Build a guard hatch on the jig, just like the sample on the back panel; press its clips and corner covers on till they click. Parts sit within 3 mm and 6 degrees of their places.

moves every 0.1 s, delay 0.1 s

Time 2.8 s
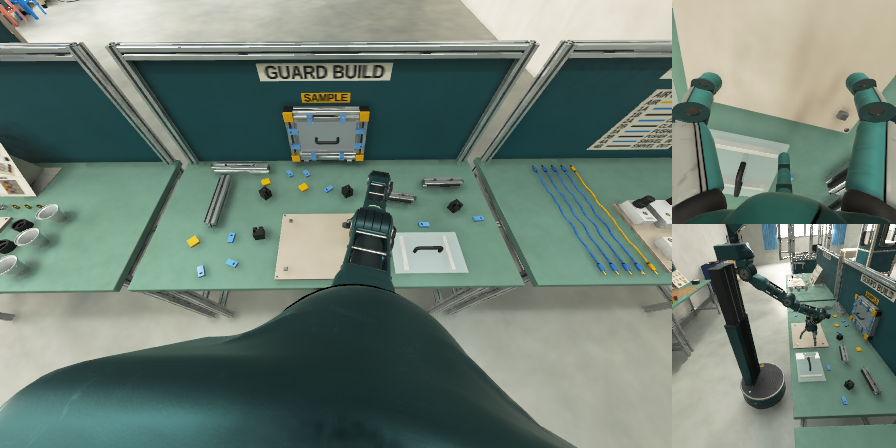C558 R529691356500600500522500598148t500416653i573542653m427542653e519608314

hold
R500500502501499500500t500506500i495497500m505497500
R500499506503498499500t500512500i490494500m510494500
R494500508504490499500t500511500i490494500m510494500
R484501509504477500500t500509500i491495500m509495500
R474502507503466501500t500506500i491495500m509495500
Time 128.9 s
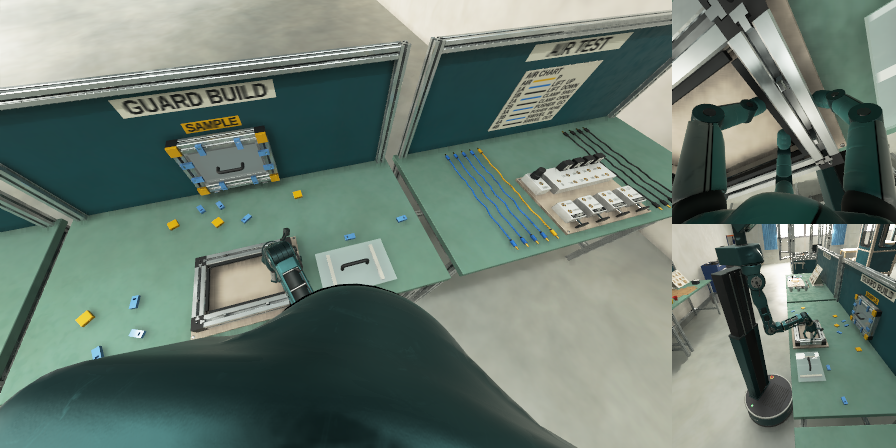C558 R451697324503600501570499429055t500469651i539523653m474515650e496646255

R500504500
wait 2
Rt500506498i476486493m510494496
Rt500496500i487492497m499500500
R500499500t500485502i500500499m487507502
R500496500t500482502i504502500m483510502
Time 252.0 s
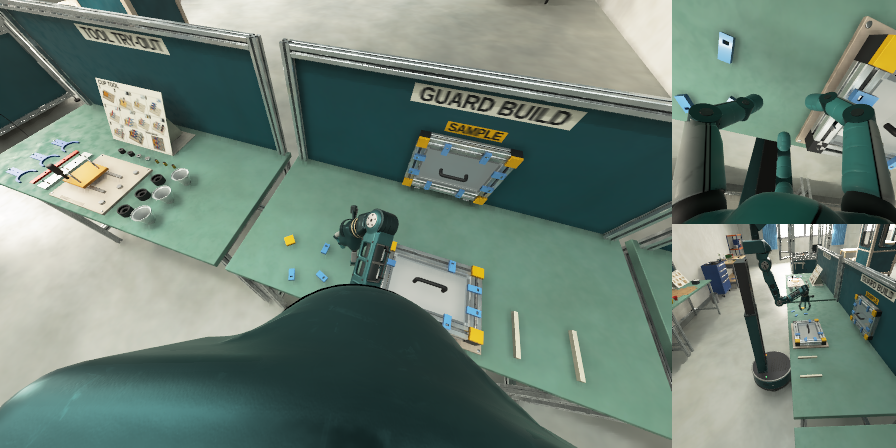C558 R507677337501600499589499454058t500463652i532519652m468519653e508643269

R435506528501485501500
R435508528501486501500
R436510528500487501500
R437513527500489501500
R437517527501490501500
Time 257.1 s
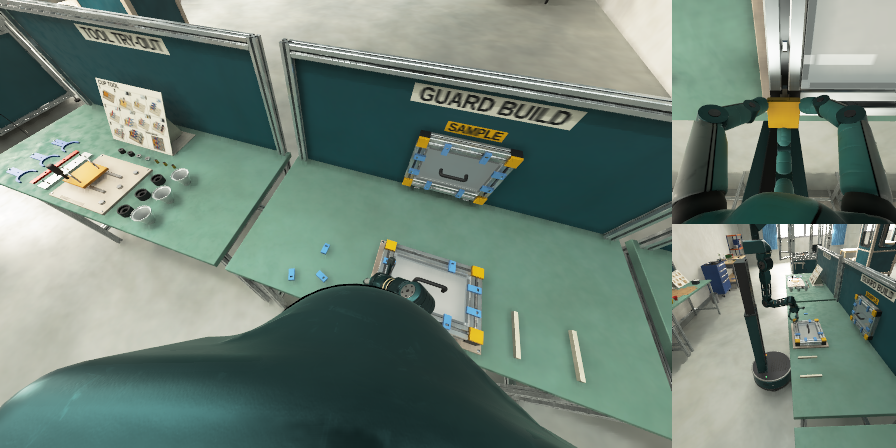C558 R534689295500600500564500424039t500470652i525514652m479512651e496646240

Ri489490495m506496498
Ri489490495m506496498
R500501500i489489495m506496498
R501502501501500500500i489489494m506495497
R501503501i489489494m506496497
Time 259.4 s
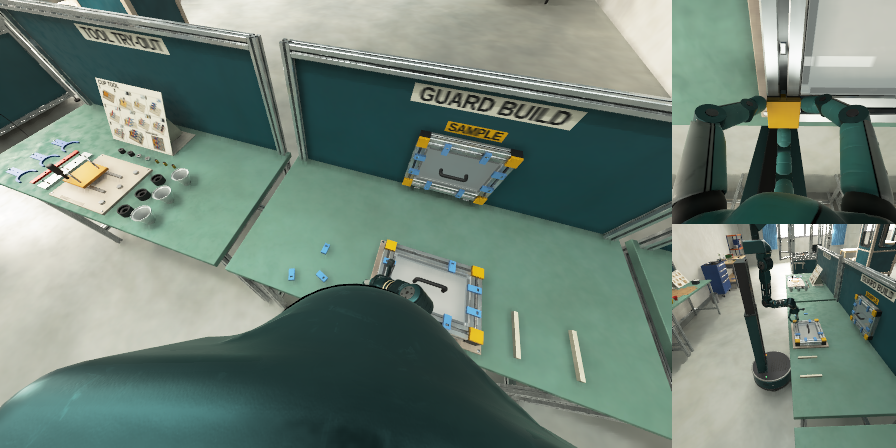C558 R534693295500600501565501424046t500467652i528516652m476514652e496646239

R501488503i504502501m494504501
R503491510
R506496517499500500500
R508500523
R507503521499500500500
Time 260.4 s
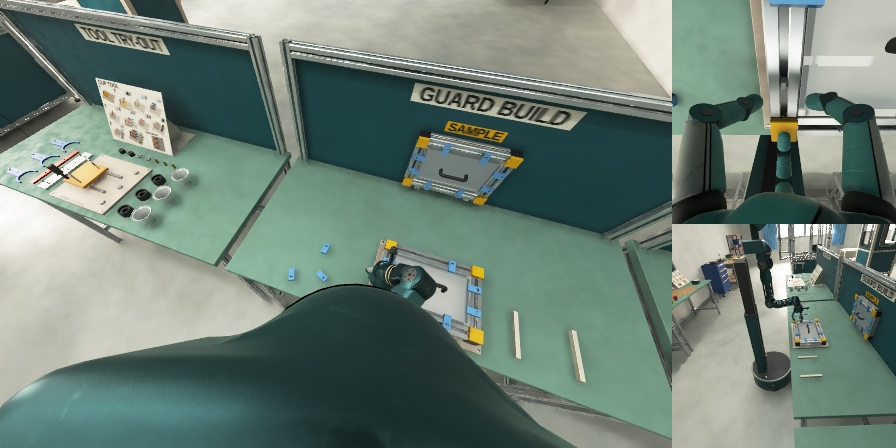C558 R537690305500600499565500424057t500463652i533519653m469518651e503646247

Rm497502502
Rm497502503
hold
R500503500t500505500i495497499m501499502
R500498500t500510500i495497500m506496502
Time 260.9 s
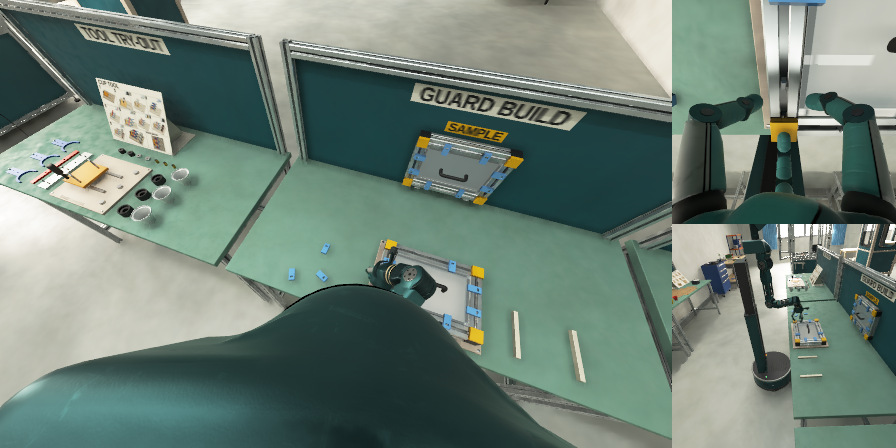C558 R537690305500600499565499424057t500463652i532519653m469518651e504646247

R498493501t500505500i495497500m507496501
R494488502501497500500t500505500i496498500m504498500
R482487504501491500500i496497500m503498500
R464489509501482500500t500504499i496498499m503498499
R448493513500473500500t500501500i499499500m501500500
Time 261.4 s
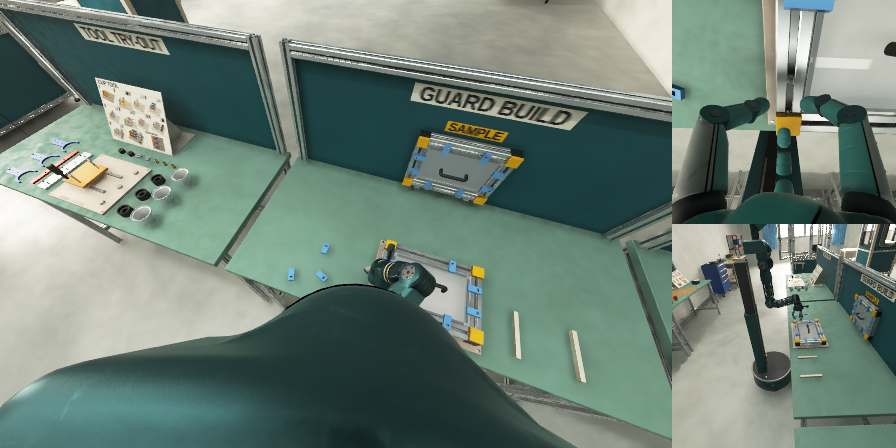C558 R532686306500600500572500430040t500473652i525515652m475514652e502646245

R439497516500468500500t500502499i497498499m503498499
R435499517500466501500t500506498i492495497m507496497
R434500518501466501500t500499501i500500501m500500501
R434500518502465501500i502501501
R434501517502465501500
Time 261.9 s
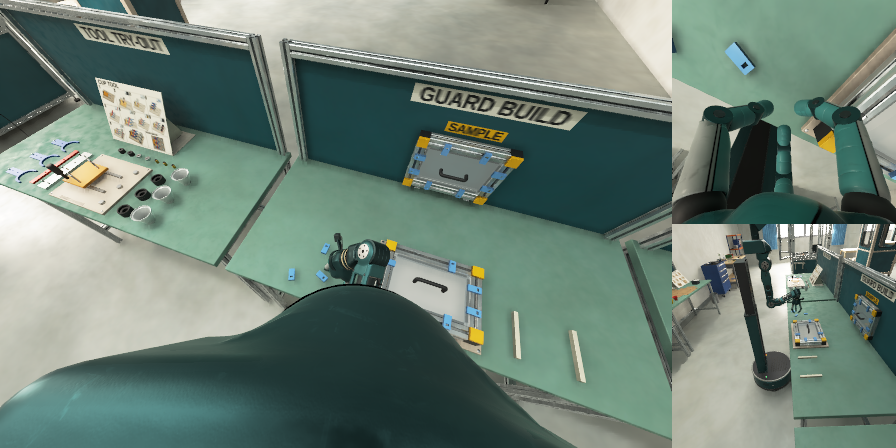C558 R499684315501600501599499483032t500475652i521512652m479512651e503646250

R434504517502466502500
R434508518502466502500
R438515517500468501500
R447524515498472500500
R461528511497480500500
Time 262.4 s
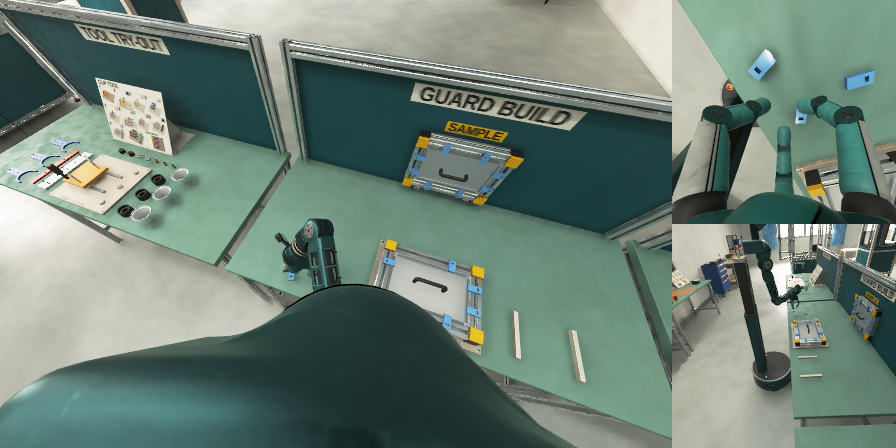C558 R465689323500600502590499543037t500473653i523513652m477513653e496643268

R479523506498489500500
R493515503
hold
R501502500
hold
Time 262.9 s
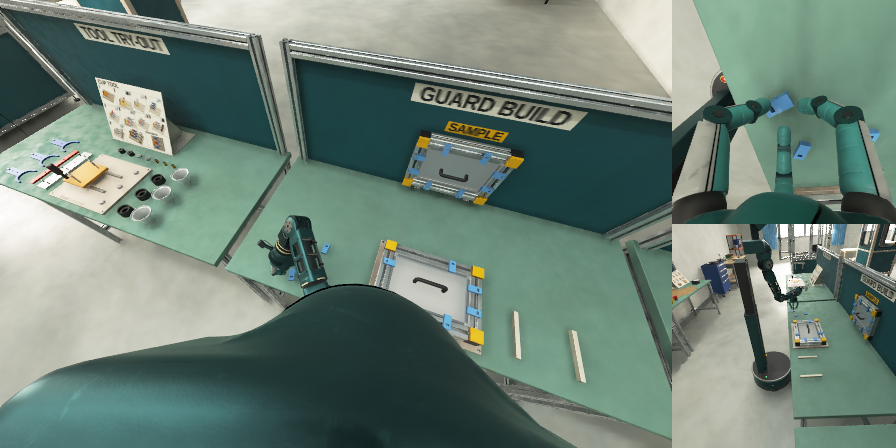C558 R457698325501600500583500555037t500473653i523513652m477513653e493641273

hold
R499509500
R499517499
R499518499
R500514499
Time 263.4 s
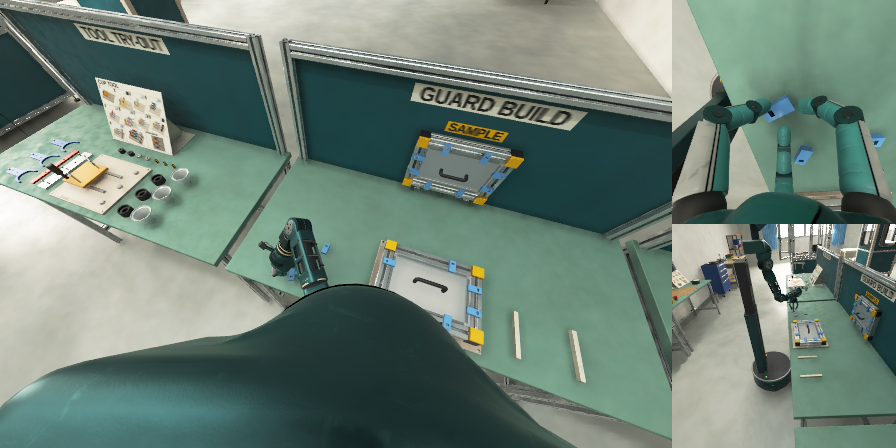C558 R457703325500600500583500555037t500473653i523513652m477513653e493641273

R500508500
hold
hold
Rt500503500i498499500m503498500
Rt500509500i493496500m508496500
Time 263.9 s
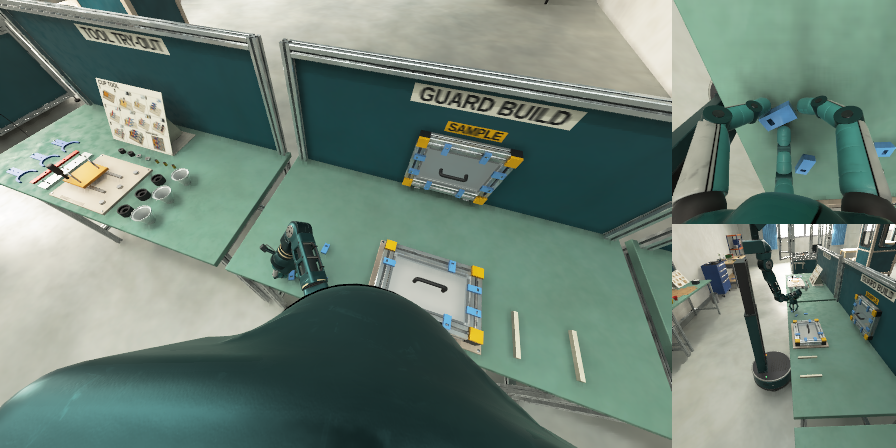C558 R456706325500600500583500555037t500473653i523513652m477513653e493641273

Rt500504500i497499500m503499500
Rt500506498i493496498m507496497
Rt500509496i489493495m512493494
Rt500511495i486492493m514492493
R500499500t500509496i491495495m511494495
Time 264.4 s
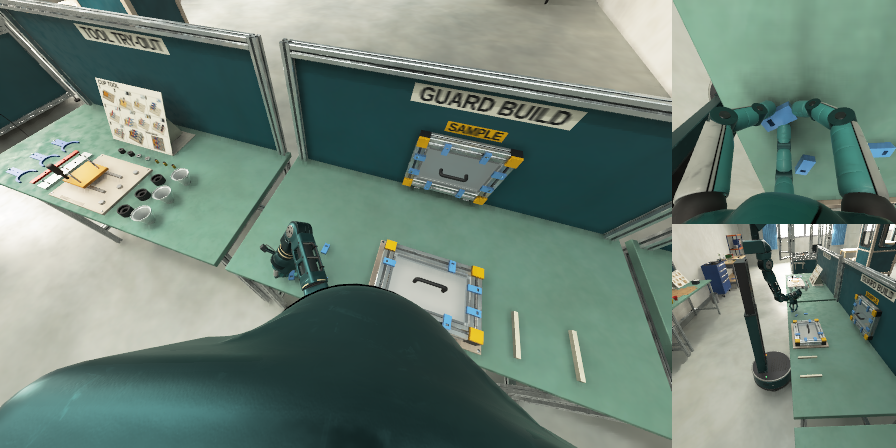C558 R456706325500600500583500555022t500480652i516509651m483510651e493641273

R500493500t500507497i494496497m508495496
R502485500500501501500m508495497
R512472500500507501500
R525462499500516500500
R542463498500526499500i493496497m509494496
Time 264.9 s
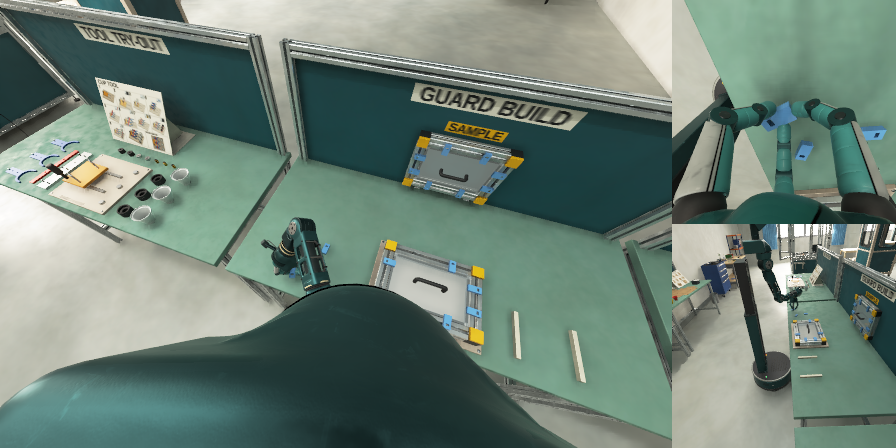C558 R462695325499600500589500545022t500480652i516509651m483510652e496642269

R556471496500534500500t500508497i491495496m511493495
R563481494500539500500t500509496i490494495m512492494
R565489493499542499500t500510496m512492494
R566494491499543499500i490494495m512492494
R566497490500543499500m512492494
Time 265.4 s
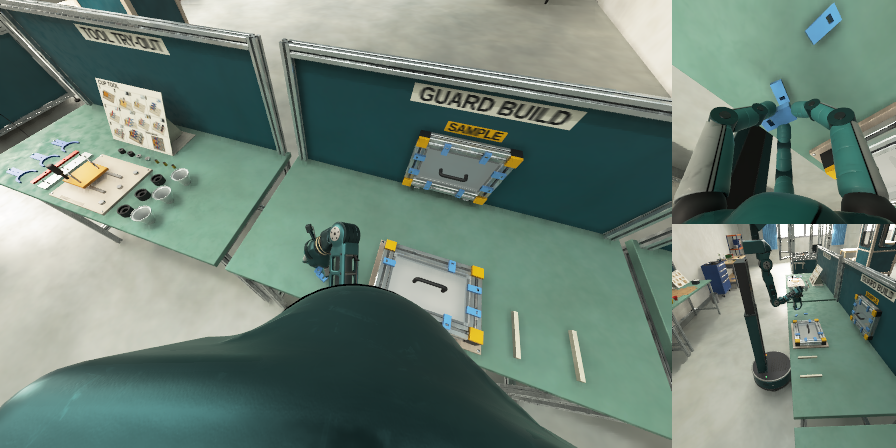C558 R494685322499600500597501477022t500481652i516509651m483510652e503646255

R566500489500543499500m512492494
R567501487499543499500
R567501485499543499500
R565501485500543499500
R561504484500541498500
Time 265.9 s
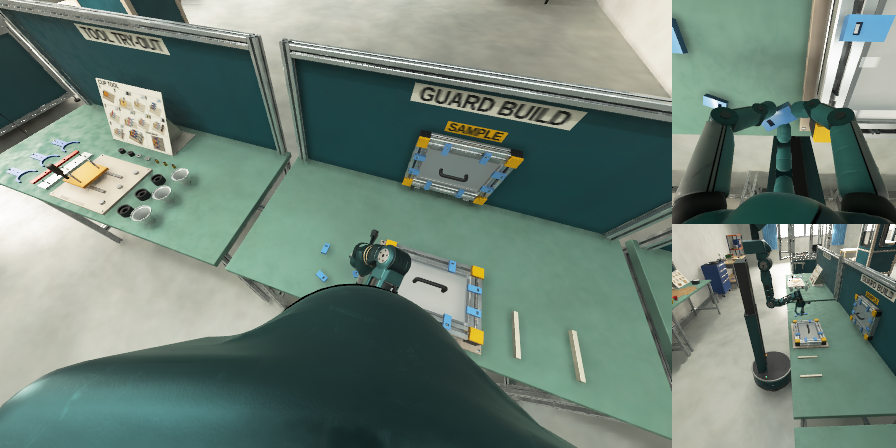C558 R529685315498600500552501415022t500481652i516509651m483510652e504646247

R553508485499536498500i490494495m512492494
R534511490499524499500m512492494
R516511496500511499500m512492494
R505508499m512491494
Rt500506497i494496497m508494496
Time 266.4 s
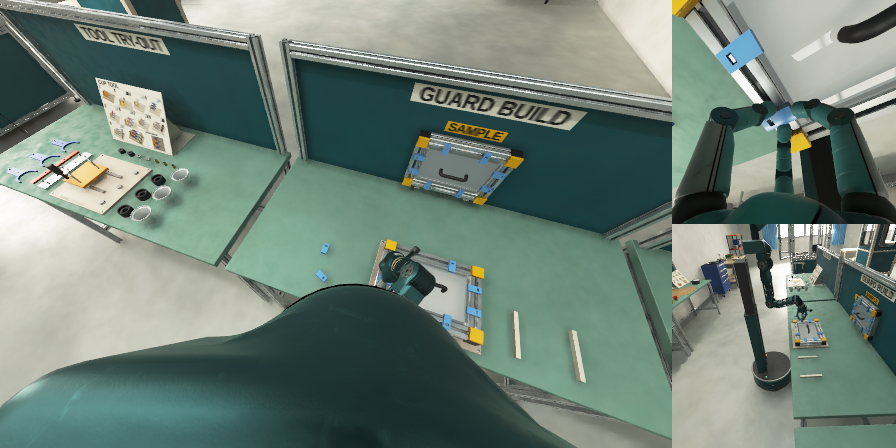C558 R544689311499600500518501402022t500481652i516509651m483510652e503646246

R500500500m508494496
R500500500500500499500m508494496
Rm508494496
Rm507493496
Rm507493496
R501500500m507493496
R502500500499500501500t500507498m507493496
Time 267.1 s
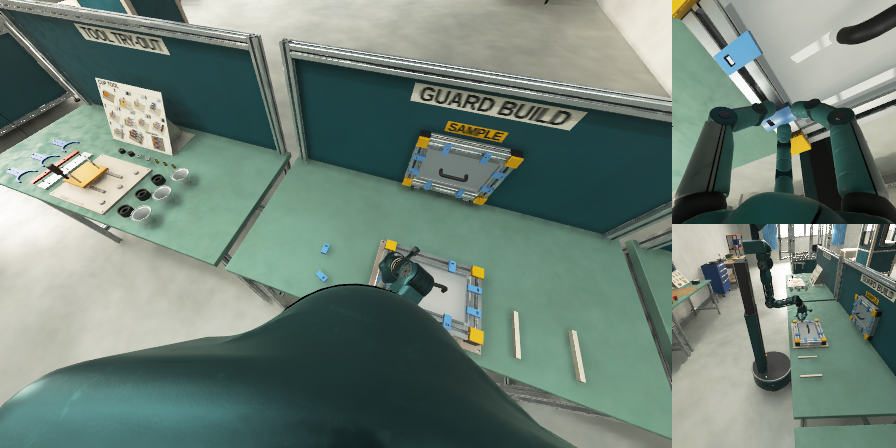C558 R544689311500600500518500402022t500480652i516509651m483510652e503646246

R502501500m507493496
R501502500i494495498m507493496
R500503500i494495497m507493495
R499504500i494495497m507493496
R499504500i494495497m507493496
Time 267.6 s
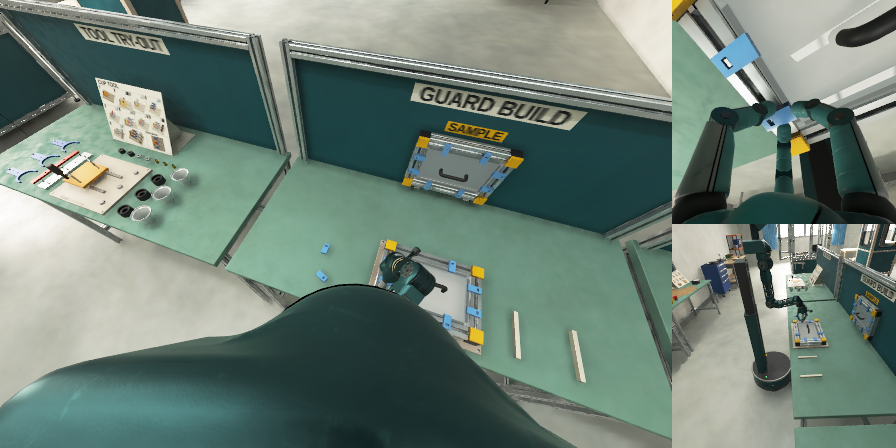C558 R545690311499600500518500402022t500480652i516509651m483510652e504646247

R500503500i494495497m507493496
R500502500t500507497i494495497m507493496
Ri494495497m507493496
Ri494495497m507493496
Ri494495497m507493496
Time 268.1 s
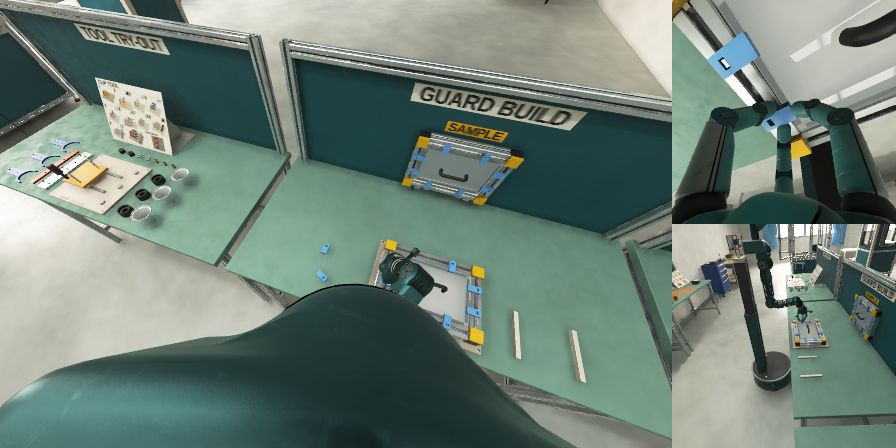C558 R545692311499600500518500402022t500480652i516509651m483510652e504646247

R500500500t500505498i496496498m505494497
R500502500t500502499i499499499m502498499
R500503500t500499500i501500500m499500500
R500502500t500499500i501501500
Rt500498500i502501500m499501500
Rt500498500i502501500m498501500
R500499500t500495500i504502500m495503500
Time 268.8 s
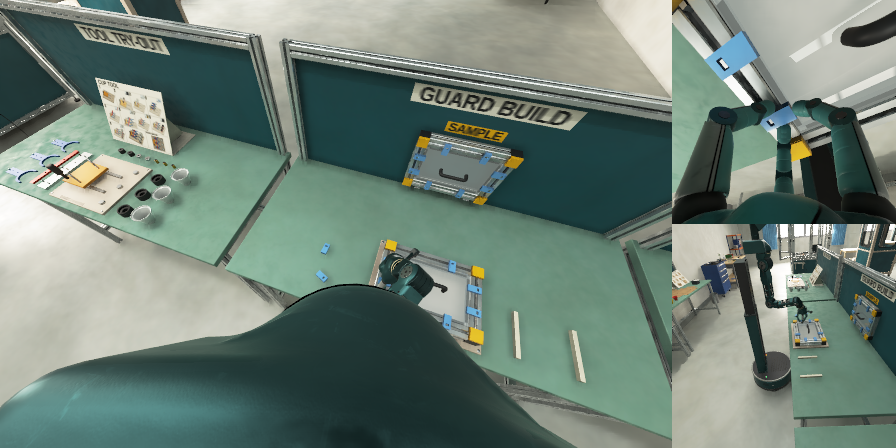C558 R545693311499600500518500402027t500478652i518511652m481511652e504646246

R500494500i504502500
R501489501
R501490505i502501501
R501494509t500499500i502501501
R501499512
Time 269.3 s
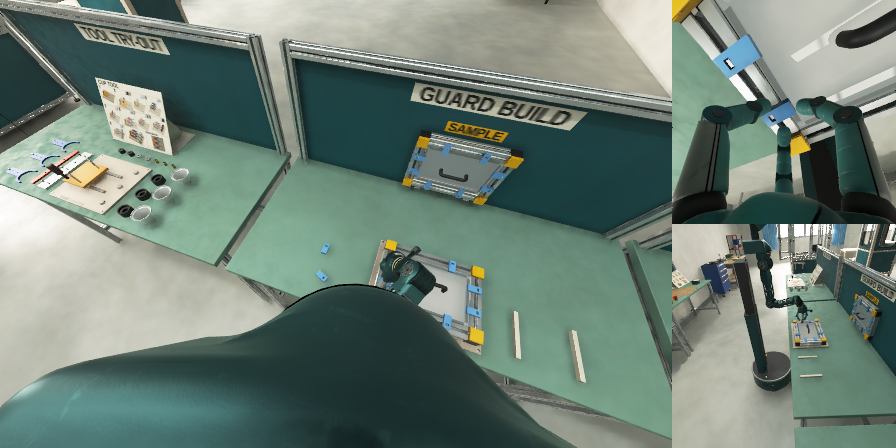C558 R545689312499600500518500402037t500473652i523513652m477514652e505646248

R502502514500500499500
R502504510
R500506503
R500506500
R500507499m500500501
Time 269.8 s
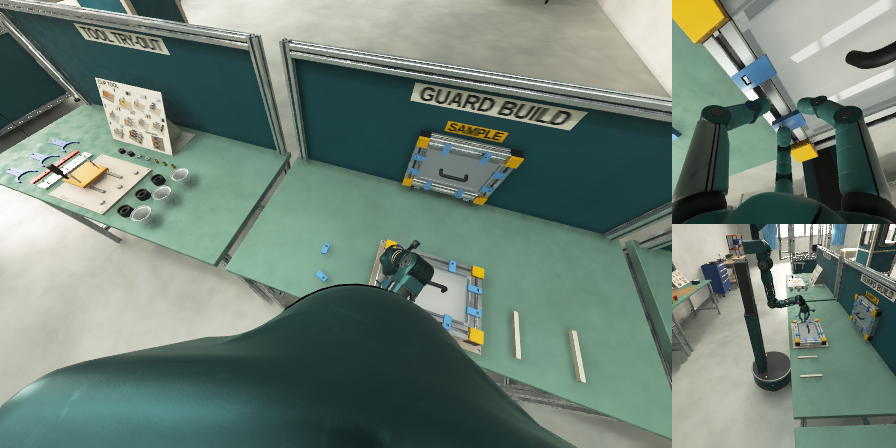C558 R545690317500600499518500402038t500473652i523514653m477513651e507646250

hold
hold
Rm498501503
hold
hold
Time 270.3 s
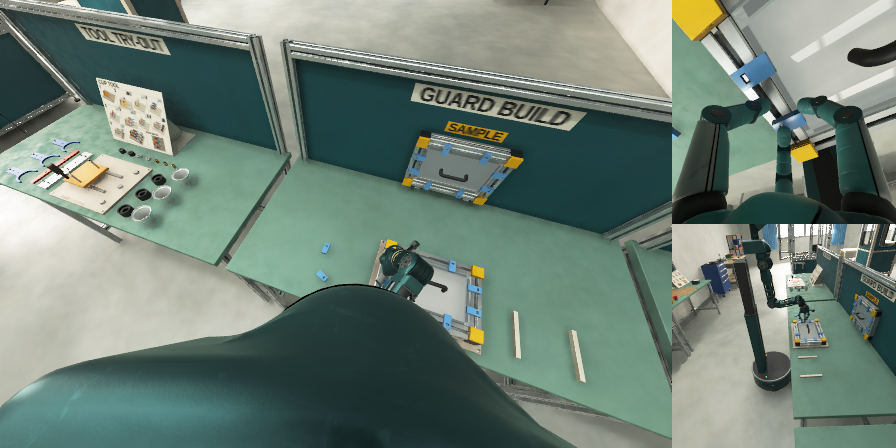C558 R546690317499600499518499402037t500473652i523514653m477513651e507646251

R501500500m498501503
R500495500m497502504
R497491501501498500500
R489488501501496500500m500500499
R472488502500492500500
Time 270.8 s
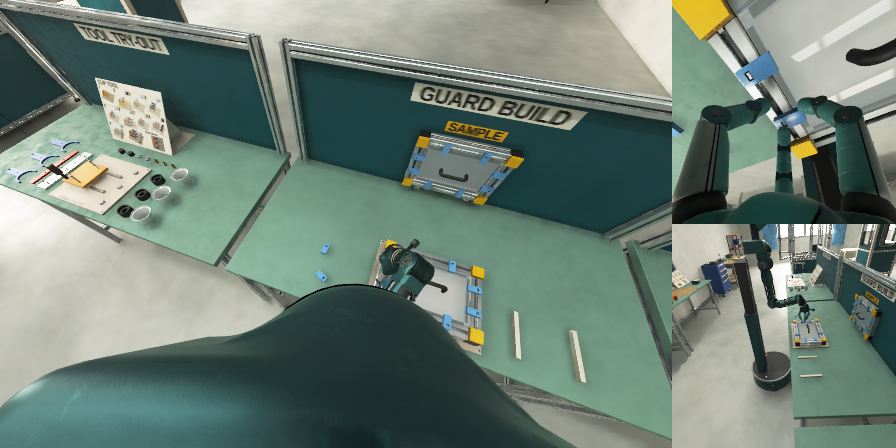C558 R543687317500600500521500402039t500473652i523514653m475515654e506646250

R456491504500487500500
R445494506500483500500m501500499
R440497507500482500500
R438500506500482500500
R439503506500481501500
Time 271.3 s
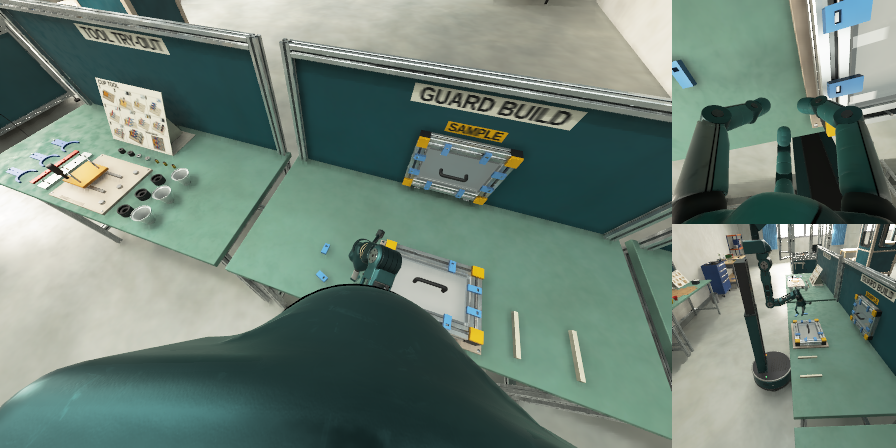C558 R515684320501600500548499412038t500473652i523514653m476514652e502646245

R439507506500481501500
R441512506500482501500
R449521506501485502500
R460529505501488502500
R477527503500493501500
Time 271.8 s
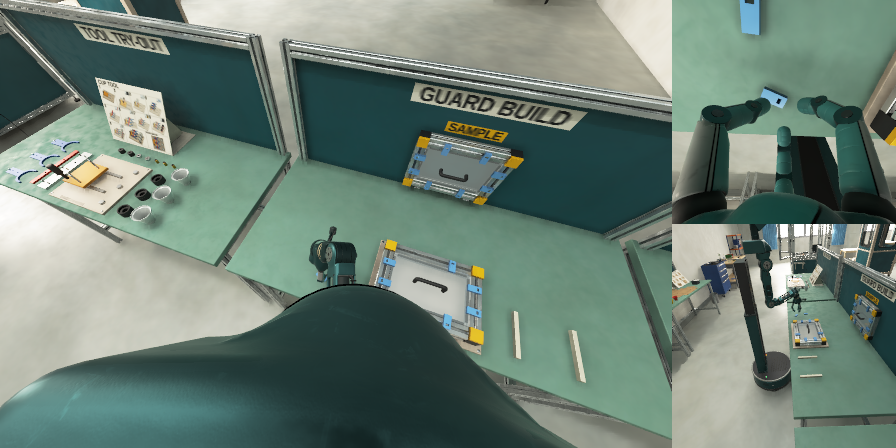C558 R487693322501600500572499431038t500473652i523514653m477514652e502646245

R491519502
R499509501
R500503500
hold
hold
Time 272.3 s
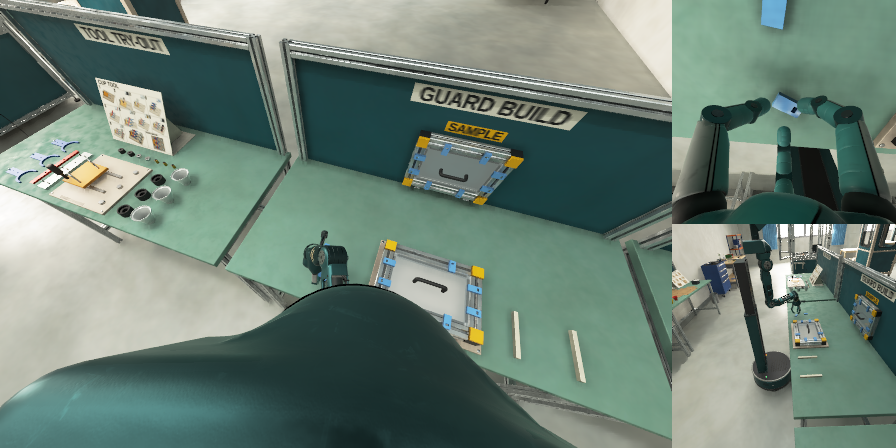C558 R484698323500600500573500432038t500473652i523514653m477514652e502646245

R500509500
R500518500
R500519499
R500514500
R500507500
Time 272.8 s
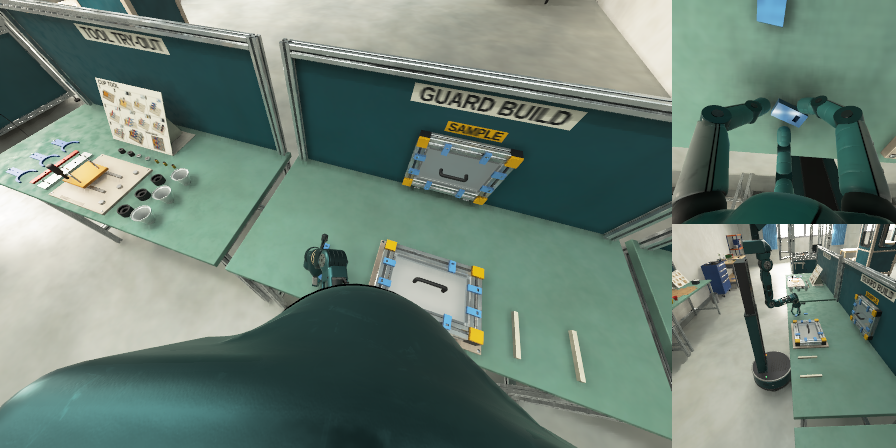C558 R484705323500600499573500432038t500473652i523514653m477514652e502646245

R500502500
hold
hold
Rt500503500i497499500m502499500
Rt500508500i493496500m507496500
Rt500504500i497498500m503498500
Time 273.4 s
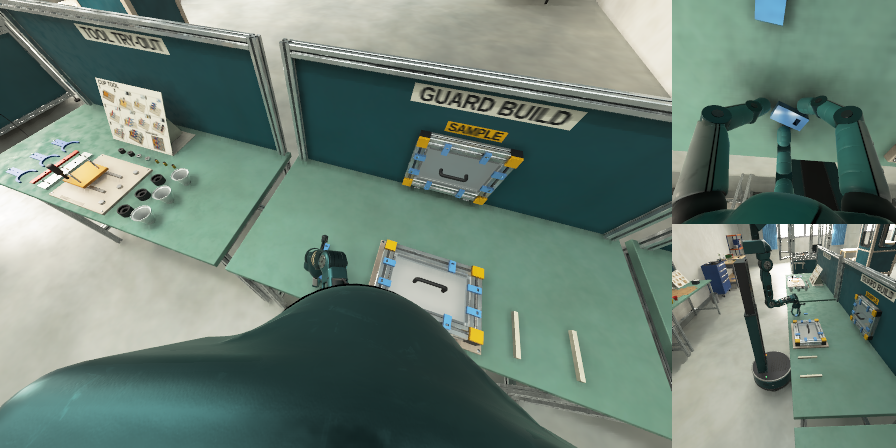C558 R484705323500600500573500432035t500474652i522513653m477513652e502646245

Rt500504499i494496498m506497498
Rt500508497i489494495m511494495
Rt500511495i486492493m514492493
R500499500
R500493500t500509496
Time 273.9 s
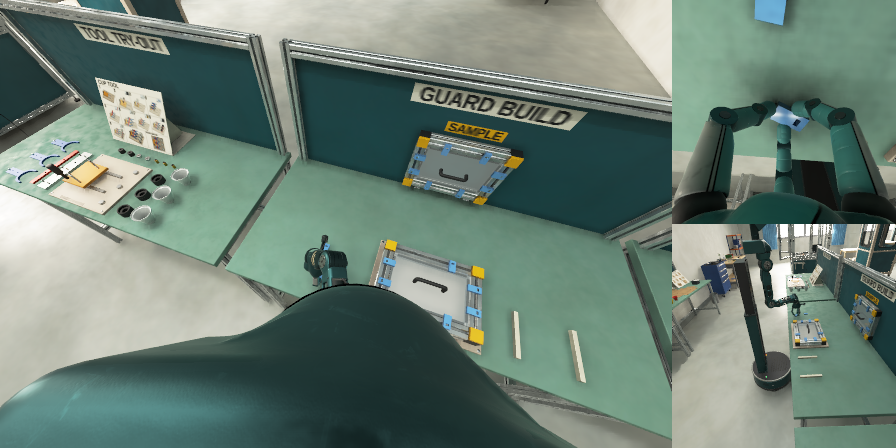C558 R484706323500600500573500432022t500481651i517510652m483510651e502646245

R502484500
R512470499501505500500t500508497
R526459497500511500500i487493494
R543461492500518500500
R557470488499524500500
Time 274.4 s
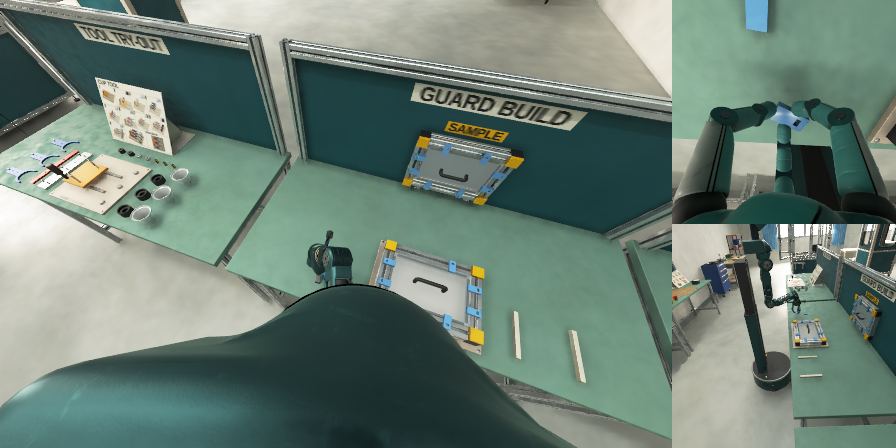C558 R492691322500600501566501425022t500481651i517510651m483510651e502646242

R565482483499528500500
R567490480499529500500
R566496475499530499500
R565499472499530499500
R564502469499530499500
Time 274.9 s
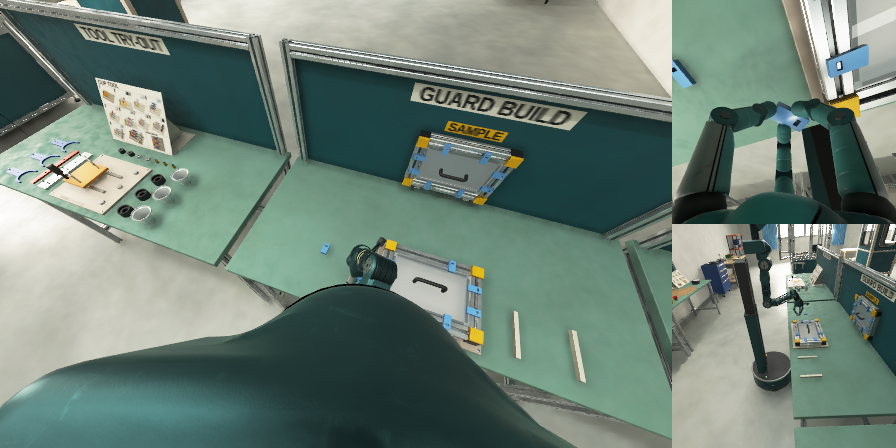C558 R526684311498600501519501402022t500481651i517510652m483510651e498646239

R562504467499530498500
R556506466499528498500
R548508467499525499500
R532511477499517499500
R515511489499508499500
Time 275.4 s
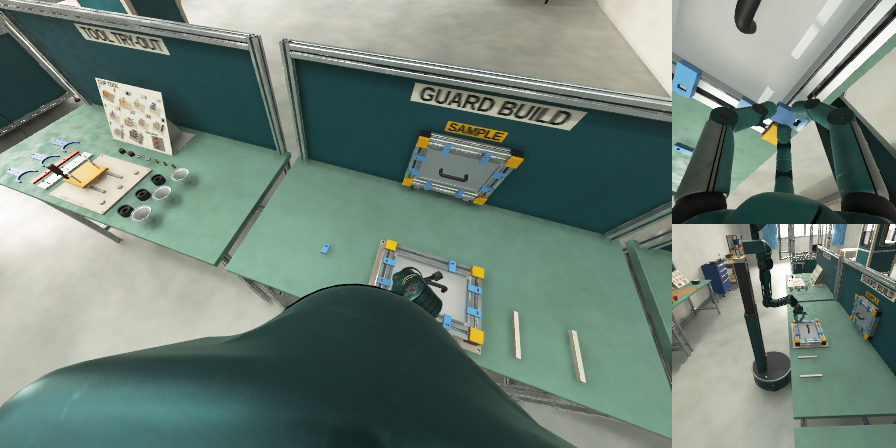C558 R555687294499600501470500404022t500481651i517510652m483510651e497646242

R505507497499503499500
R501503499500501499500
R500501500500500499500
hold
hold
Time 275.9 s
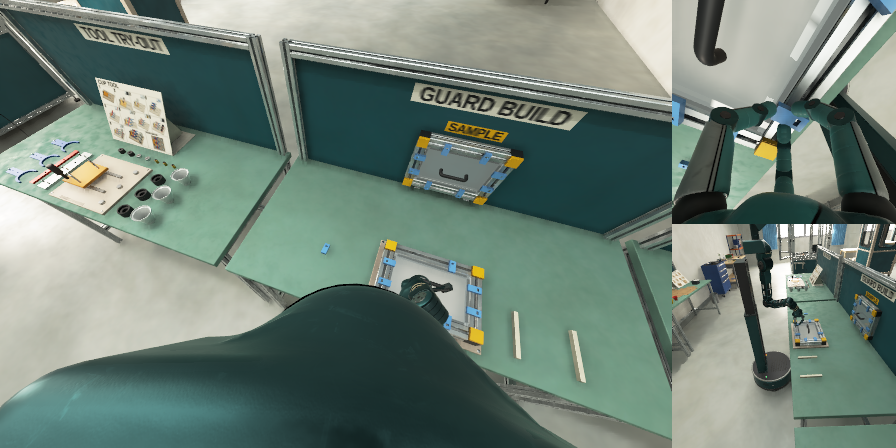C558 R557689293500600500466500406022t500481651i517510652m483510651e497646241

R501500500
R501501500500501499500
R501502500
R500503500
R500503500
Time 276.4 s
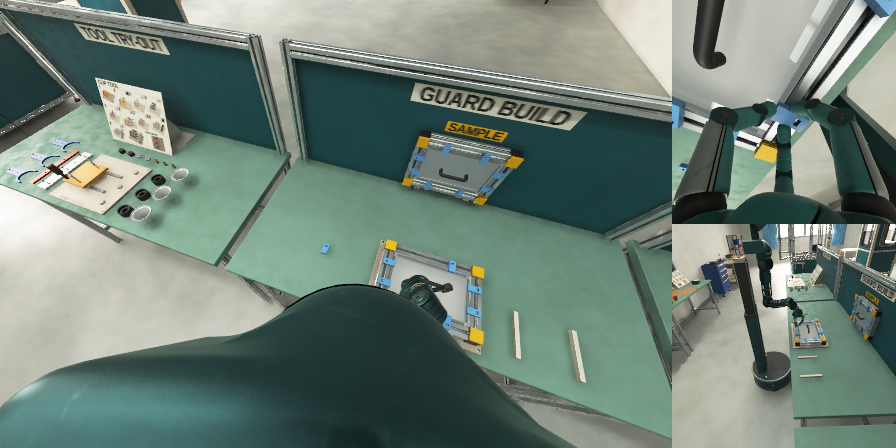C558 R557690293501600500466500406022t500481651i517510652m483510651e496646241

R500504500
R500504500
R500504500
hold
R500501500i487494493m513494494
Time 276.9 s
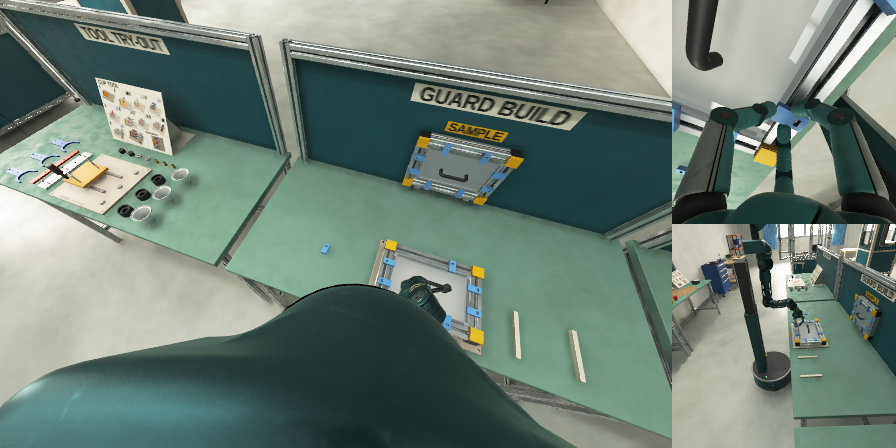C558 R557692293501600500466500406022t500481651i517510652m483510651e496646241

Ri487494493m513494494
Ri487494493m513494494
Rt500506498i490496496m510495496
R500502500t500502499i497498499m503498499
R500503500t500499500i501500500m499500500
Rt500499500
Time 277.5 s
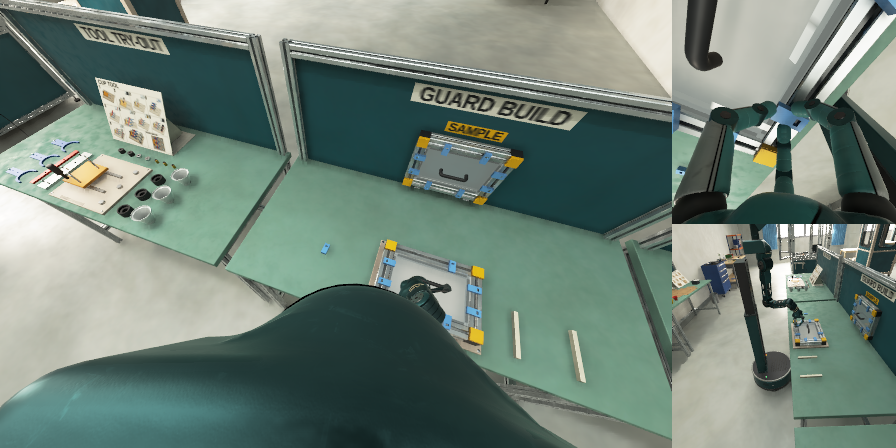C558 R557692293501600500466500406024t500480652i517510652m482510652e496646241

Rt500498500i501501500m499501500
Rt500498500i502501500m498501500
R500499500t500496500i504502500m496502500
R500494500
R500488500t500497500m498501500
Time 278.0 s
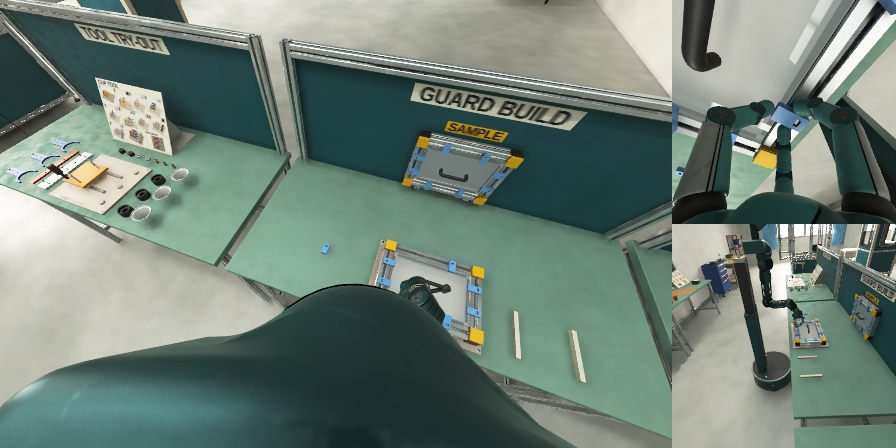C558 R557692293501600500466500406031t500476652i520512652m479512652e496646241

R496490501t500498500i502501500m499501500
R491495502t500498500
R486499503m499501501
R485501503500500501500
R491504502
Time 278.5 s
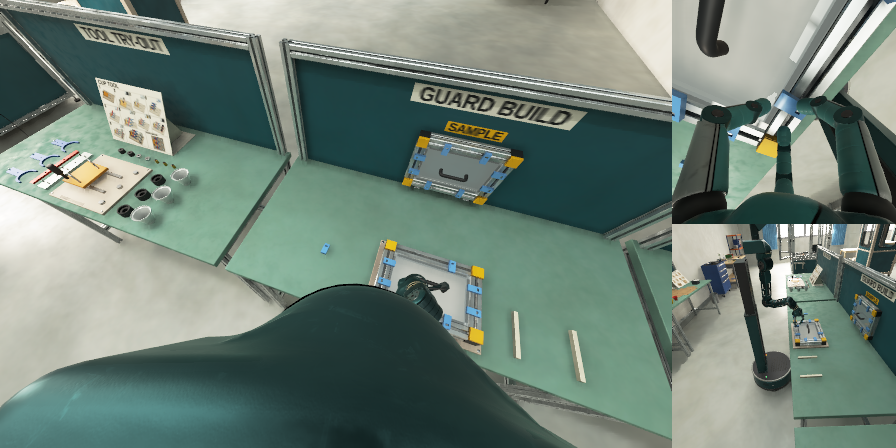C558 R553689294501600500466500406037t500473652i523513652m477513652e494646239

R497506501i501500501
R500506500
R500507500
Ri502501501
R499506501
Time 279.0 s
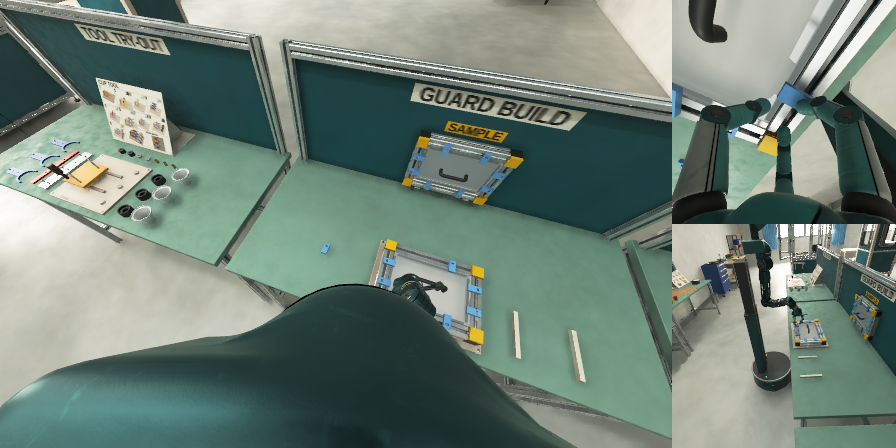C558 R552690294501600500465500406036t500473652i522512651m476514653e494646239

Ri503502503
R499506501i504502503
R499505501
R499500501i504502504
R499495501i505503504
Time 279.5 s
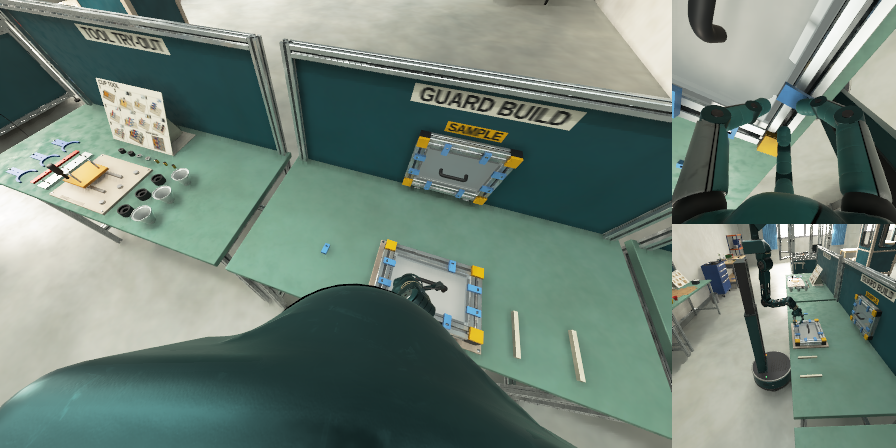C558 R552690294501600500465500406037t500473652i523513652m476514653e494646239

R496490503500498501500
R491487507500496500500i502501501
R478488519500490500500i498499499
R464491531500483500500i497499498
R454495540500479501500
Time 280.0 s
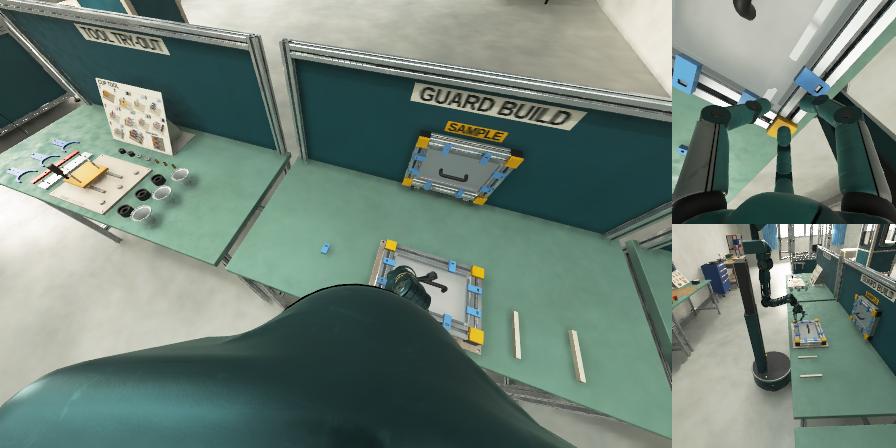C558 R542685302501600500480500402039t500473652i525514654m476514653e496646238

R450498544500477501500
R448500546501476501500
R447501545501476501500
R448501545501476501500
R448503545501476501500
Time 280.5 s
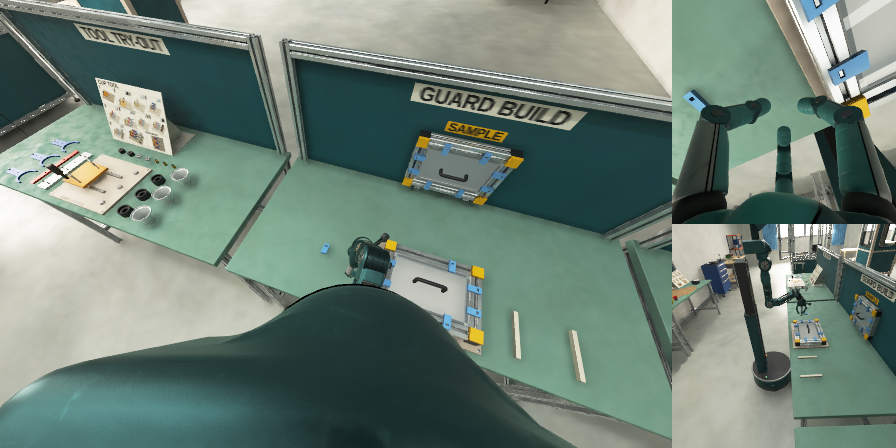C558 R515684325501600499523499403038t500473652i524514653m476514653e503646247

R448507545501476501500
R449512544500477501500
R455520539500480501500
R464527532501484501500
R478525519501490502500
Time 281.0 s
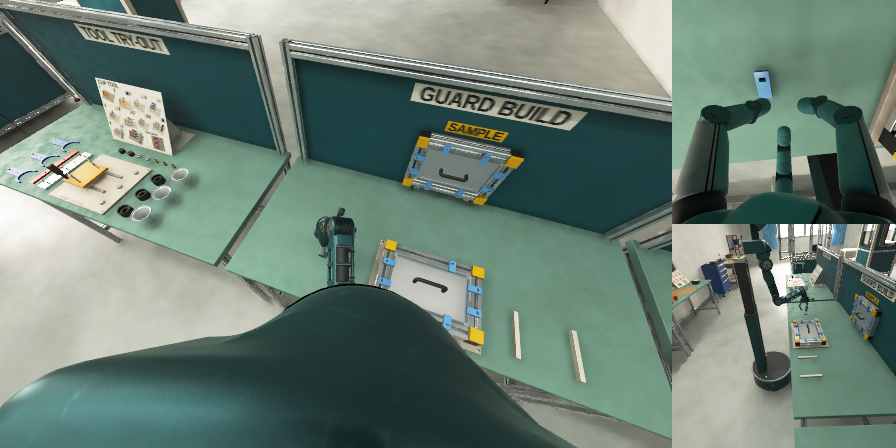C558 R490693346501600499558498418038t500473652i524514653m476514653e502644266

R491518508501495501500
R499510502
hold
hold
hold
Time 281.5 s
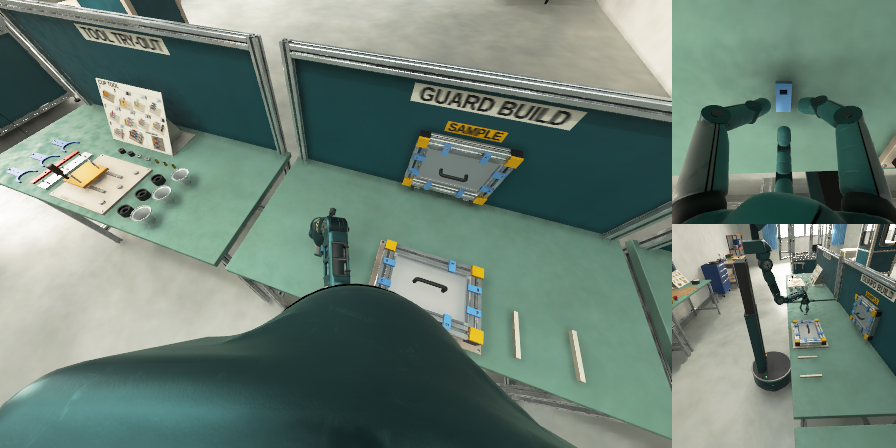C558 R488698348500600500561499421038t500473652i524514653m476514653e501643269

R500509500500501501500
R500517500500502501500
R500519500
R500514500
R500507500
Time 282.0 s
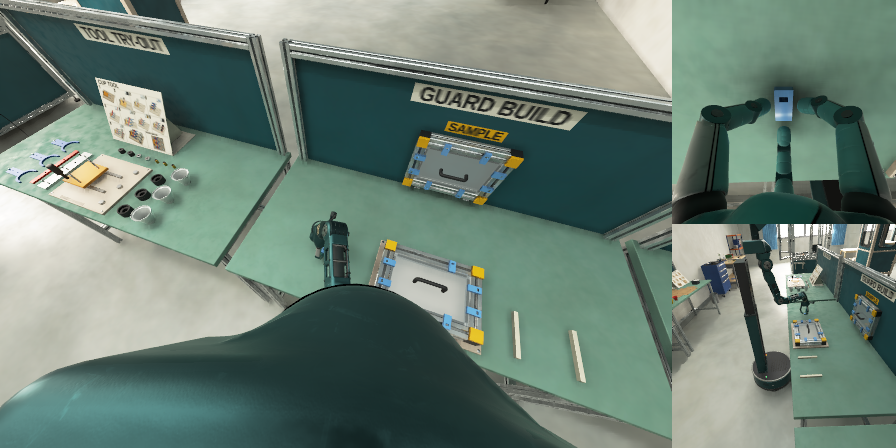C558 R488705348500600500560500420038t500473652i524514653m476514653e501643268

R500502500
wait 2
Rt500504501i495497500m505497500
Rt500510501i490494500m510494500
Rt500501500i497498499m503498499
Rt500506498i492495497m508495497
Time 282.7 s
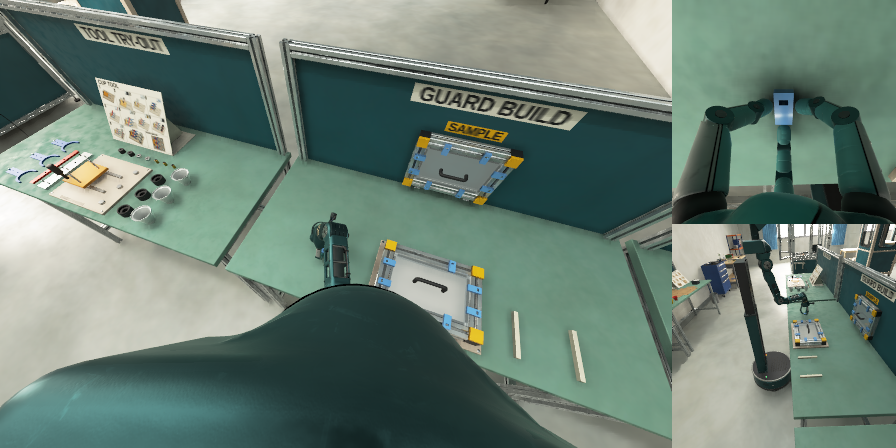C558 R488705348500600500560500420026t500479653i518511653m482510653e501643268

Rt500509496i488493494m512493494
Rt500510496m512493494
R500497500t500507497i491495496m507496496
R500491500m507496497
R506479499
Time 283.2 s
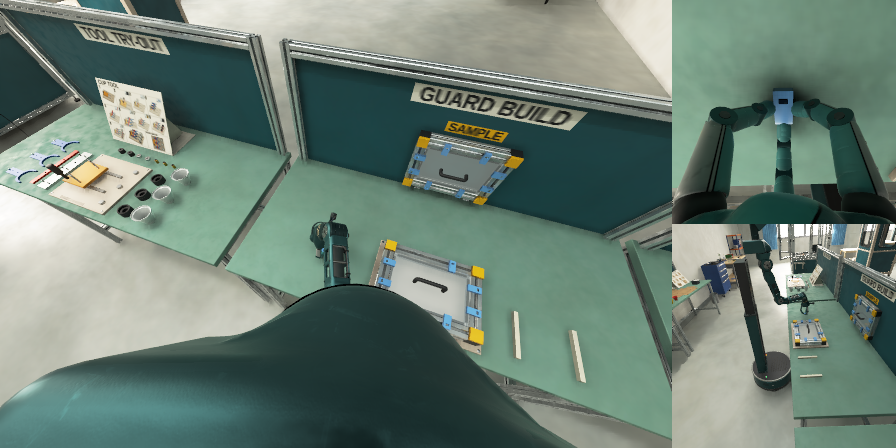C558 R488705348499600500560500420021t500480652i516509652m485509651e501643268

R516465498
R530461496500499500500
R545466493t500509496i489493494m509495495
R556475491500499500500t500510496i488493494m511494495
R561483491i487492493m511494494
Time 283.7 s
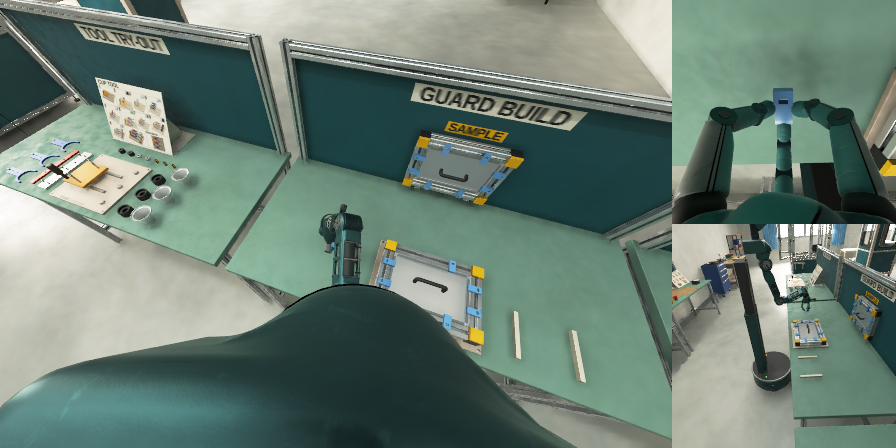C558 R503688346499600501561501420021t500480652i516509652m485509651e506643267

R563490491499498499500
R563495491
R563499491499498500500i488492494
R564500491
R564501490500499499500t500507497i492494496m506497497
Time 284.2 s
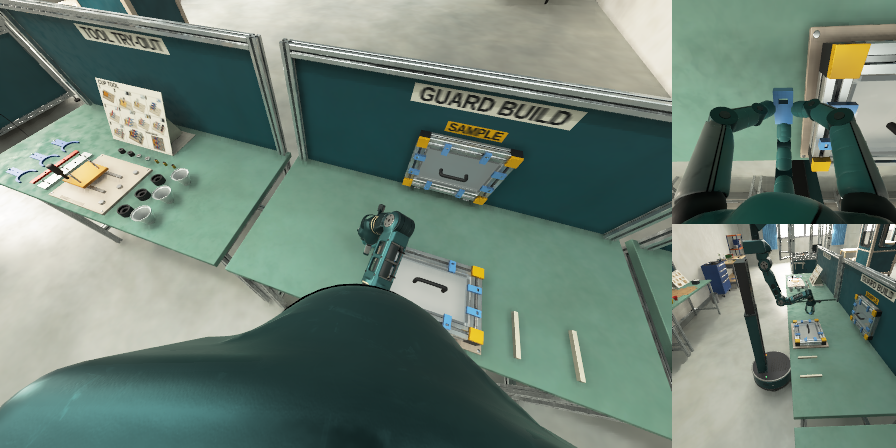C558 R537684341499600500563501422021t500480652i516509652m485508651e518641272

R563502490500499499500i491494496m507496497
R560504491t500509496i490493495m508495496
R556506492500499499500t500510496i488492494m510494495
R543509494i487492493m511494494
R523510496500499499500i488492493
